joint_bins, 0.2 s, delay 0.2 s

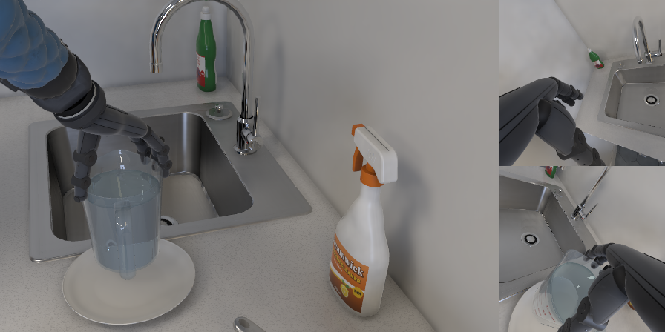R joints 49 109 -84 134 -144 37 -110, 293 -476 347, -5 1 -100, 97 -23 -5, 96, tips 17 -12 121, 30 114 118, 6 115 121, -18 109 120. L joints 107 2 -72 108 75 -112 100, 360 -67 641, 0 0 -100, -100 0 0, 96, tips 17 13 122, 29 -106 123, 6 -107 125, -18 -107 121. Torso joints 568. Camera -241 -935 772, 78 36 -51, 44 -90 3

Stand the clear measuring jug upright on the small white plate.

124 131 126 124 128 117 123 253 128 128 128 128 128 128 128 128 128 128 126 128 128 128 128 128 128 128 128 255 128 128 128 128 128 128 128 128 128 128 128 128 128
